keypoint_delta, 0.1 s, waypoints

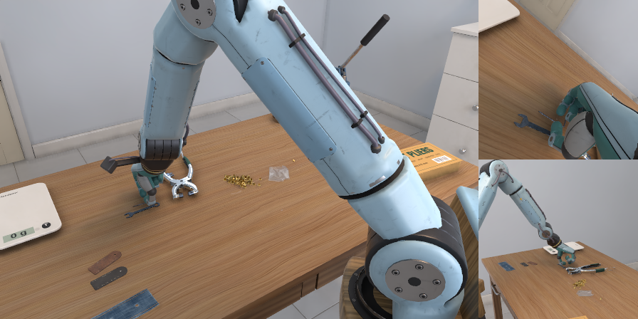R -228 573 795, 0 100 0, -50 0 87, 4, tips 17 33 106, 18 60 108, 6 43 74, -10 40 66, -22 39 60. Camera 581, 0 50 87, 100 0 0

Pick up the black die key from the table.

R501508501500500498496500506i500500500m500500500r500500500l500501500
